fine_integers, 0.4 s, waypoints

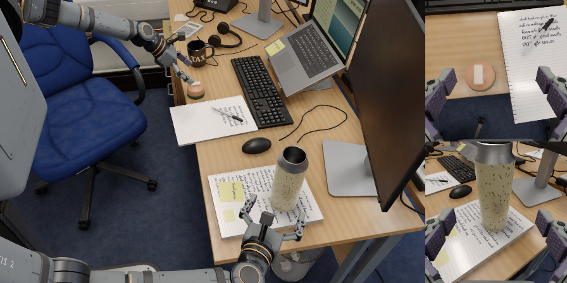R 577 0 167, 54 81 -21, 83 -55 -1, 106. L 427 616 127, 67 -4 -74, -2 -100 3, 106. Camera 372 -408 872, 8 67 -74, 99 -14 -1
57703,-32,16668,-18242,-9709,-14685,10595,42671,61570,12683,28940,-128,11229,10600

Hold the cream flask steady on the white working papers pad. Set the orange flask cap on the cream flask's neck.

57715,-36,16652,-18245,-9705,-14686,10597,41403,64484,10365,30080,4290,11090,10600
